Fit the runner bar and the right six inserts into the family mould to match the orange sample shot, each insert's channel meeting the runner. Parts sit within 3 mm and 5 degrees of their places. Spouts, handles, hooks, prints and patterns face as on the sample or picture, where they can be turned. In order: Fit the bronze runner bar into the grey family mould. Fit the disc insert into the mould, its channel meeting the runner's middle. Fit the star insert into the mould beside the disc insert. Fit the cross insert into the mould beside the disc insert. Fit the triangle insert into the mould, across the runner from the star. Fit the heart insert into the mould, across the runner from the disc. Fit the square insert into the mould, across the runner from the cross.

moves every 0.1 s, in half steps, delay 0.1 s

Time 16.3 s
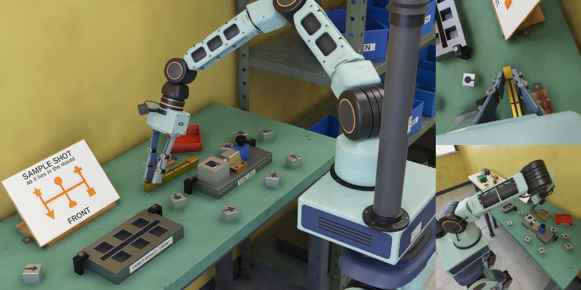C529 R457739646471591470427500568021e549626652

R505498497
hold
hold
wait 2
R503496500
hold
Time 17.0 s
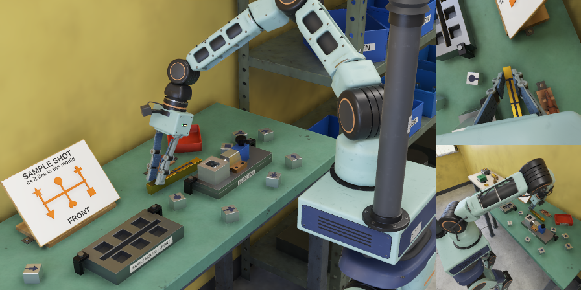C529 R458739646471591469427500568021e549626652

hold
R500498500500500500500
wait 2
R500496500
R500496500500500500521
hold
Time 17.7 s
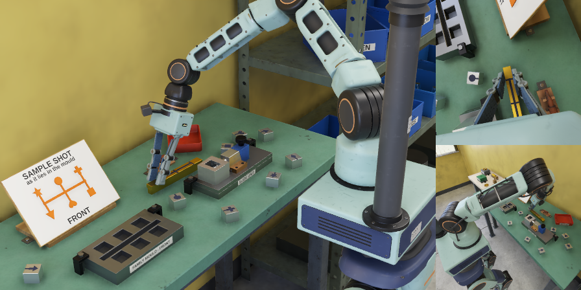C529 R458739646472591469427500568021e549626652

hold
R502500501
hold
hold
hold
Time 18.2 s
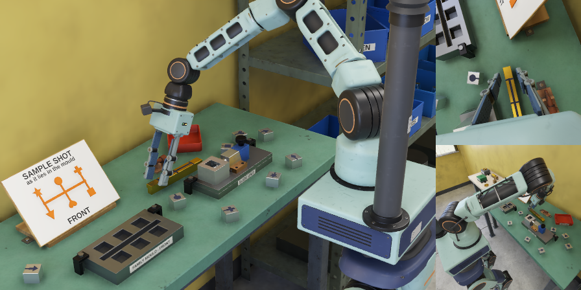C529 R458738646472591469427500568042e549626652

hold
hold
hold
R500502500
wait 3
R500490500
R502478501
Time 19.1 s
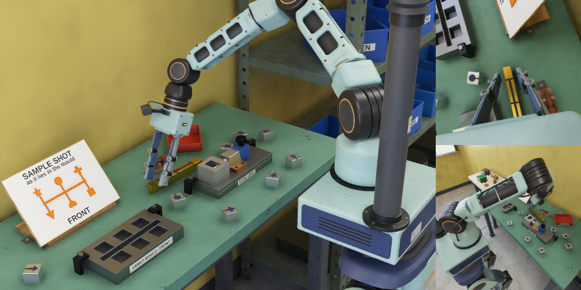C529 R458738646472591469427500568042e549625652

R508460506
R517448517
R539454543e547484506
R560474566499502502500
R561492567
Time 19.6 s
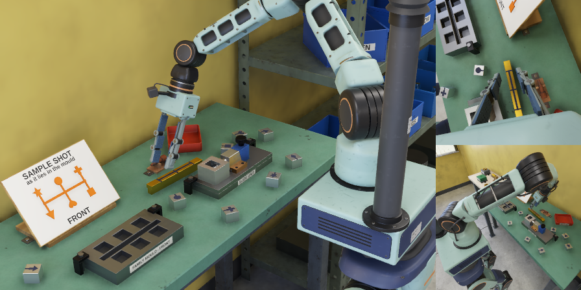C529 R466727655471591470427499569042e559620652

R544502547
R525508529
R513510516
hold
hold
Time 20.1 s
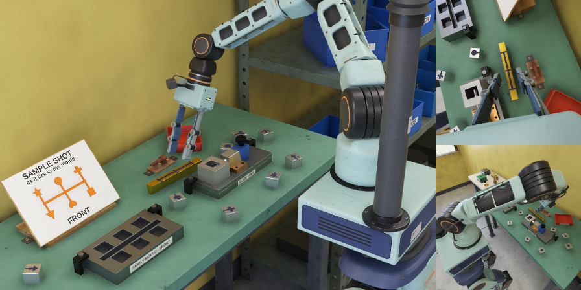C529 R473728662470590469427500569042e565622654

hold
R500502500
hold
hold
hold
R497506497
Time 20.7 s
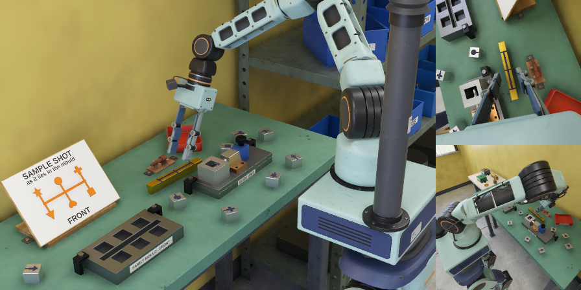C529 R473729662471591469427500569042e564622654

R495514493
R492526491500500497500
R489534488
R489536488
R491530489
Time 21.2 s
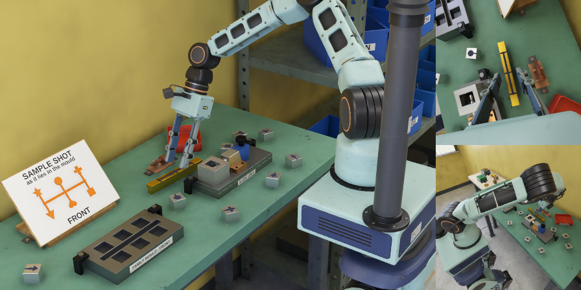C529 R470736660472591469427501568042e561626655

R494518495
R497510497
R500504497
R500502497
hold
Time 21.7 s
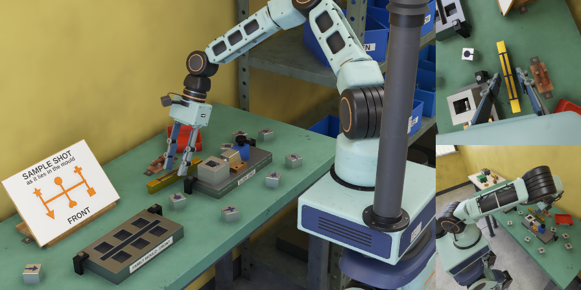C529 R469739659472591469427501569042e559628655

hold
R500500500500500500468
hold
hold
hold
hold
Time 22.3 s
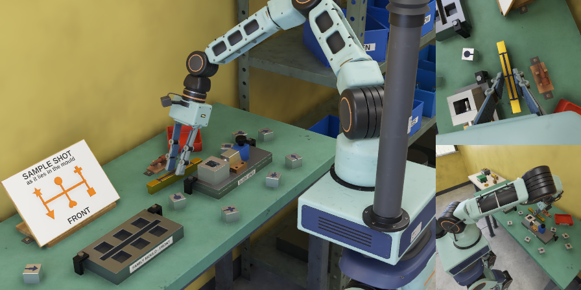C529 R470739659472591469427501569021e559628655

hold
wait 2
R499488502
R498470499
R490440487
R482416469500498500500
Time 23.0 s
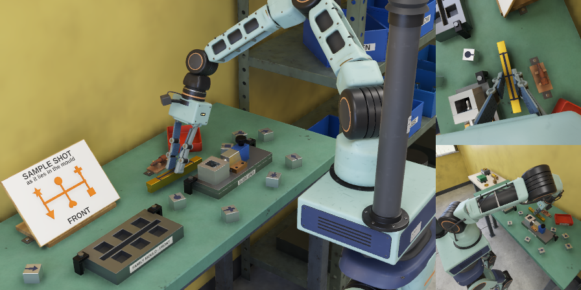C529 R469735658472591469427501569021e560624654

R463424435500496500500
R449452405500496500500
R439474389499496502500
R443488384499496502500
R453496382499496502500
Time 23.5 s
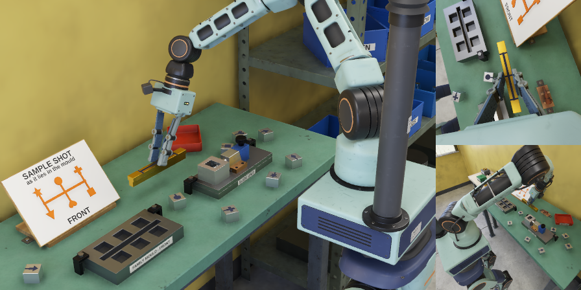C529 R455722632473591469425500566021e549613644

R463496380499496502500
R472494375498496499500
R482494375498496499500
R490498372
R495504378500496500500
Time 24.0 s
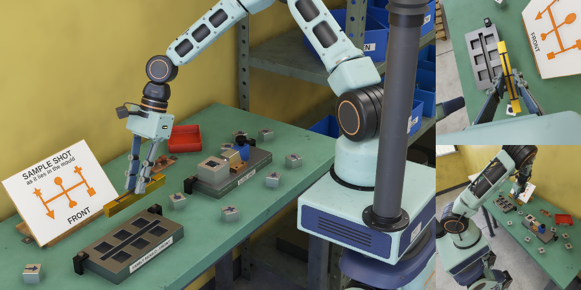C529 R448722601474591468423501564021e536606632

R497512398
R496518424
R501520459
R502518486499498502500
R502510501
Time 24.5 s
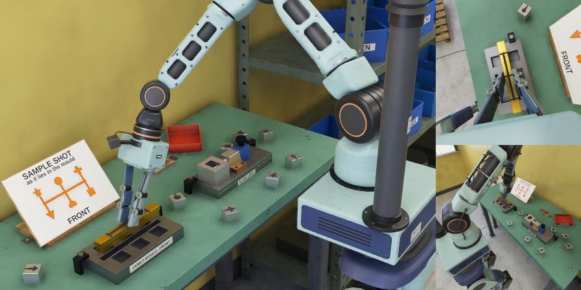C529 R447728580475591467422501562021e528606624

hold
hold
hold
R500496500
hold
hold
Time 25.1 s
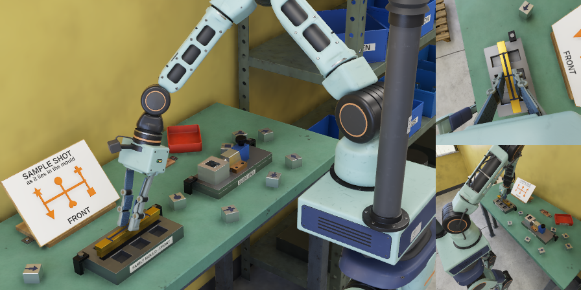C529 R447729580475591467422501562021e527606624

hold
R504496501
R506500502
R506504502
R505506504
R502506501
R502506501
